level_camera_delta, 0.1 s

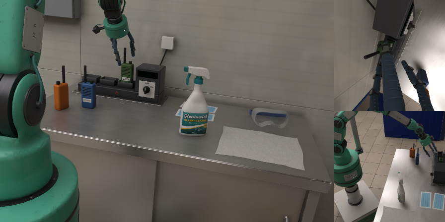R -178 319 1502, 13 86 49, 74 25 -63, 80. Camera 536, 3 36 93, 100 -8 0

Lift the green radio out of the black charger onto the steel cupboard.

R499511508501500501500
